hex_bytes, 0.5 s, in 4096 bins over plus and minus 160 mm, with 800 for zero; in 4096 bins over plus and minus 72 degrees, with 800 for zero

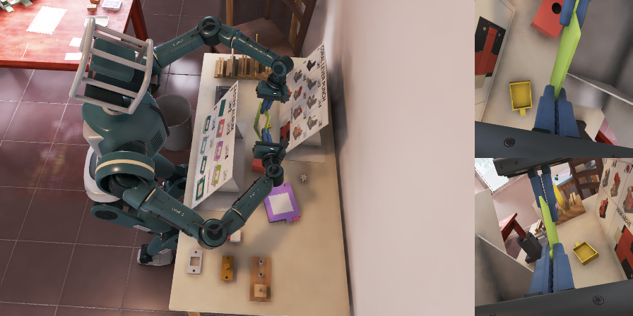R 123 1192 858, -11 15 98, 96 27 6, 2. L 121 1178 951, -25 95 -19, -96 -27 -6, 2. Base. Camera 1354, 1 85 53, 100 -2 0

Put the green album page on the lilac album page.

800800800800800800FEE800800800800800800C40800800800
